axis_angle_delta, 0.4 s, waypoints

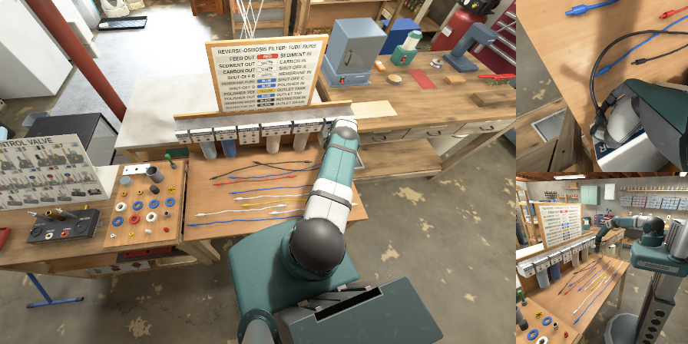R 573 -500 72, 28 -73 -63, -2 65 -76, 3, tips 19 33 107, 19 55 108, 6 45 63. Base. Head -18 58. Camera 5 151 980, 50 -16 -85, -31 -95 0

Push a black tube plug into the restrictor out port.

position: 1.1 -0.6 0.6; rotation: -0.71 -0.35 0.61 0.8; gripper: 0.0; thumb: 0.0 1.5 -1.0; index: 0.4 -2.0 -1.5; middle: 0.0 0.0 0.0
base: 0.0 0.0 0.0
head: -0.1 0.0
